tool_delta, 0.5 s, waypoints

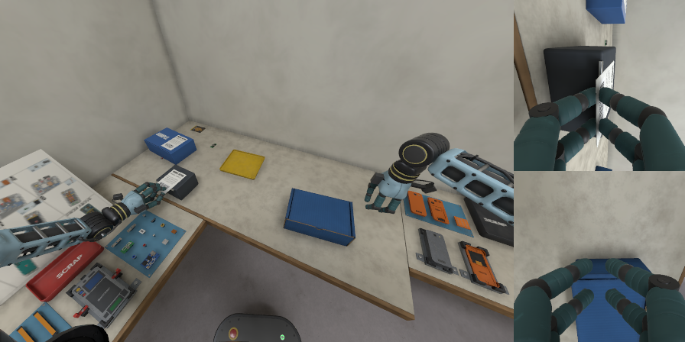R 377 467 305, 0 100 0, -31 0 -95, 12, tips 19 -14 131, 19 14 131, -19 14 131, -19 -14 131. L -389 545 427, 46 25 85, 12 -97 22, 0, tips 19 5 131, 19 -6 130, -19 -6 130, -19 6 130. Base. Head 3 46. Camera 622, 0 72 70, 100 0 0

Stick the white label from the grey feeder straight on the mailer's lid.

R500501499500500500499t500500500i500500500m500500500r500500500 L499523460501500500500t500484492i500521487m500521487r500480488 B500500500 E501501
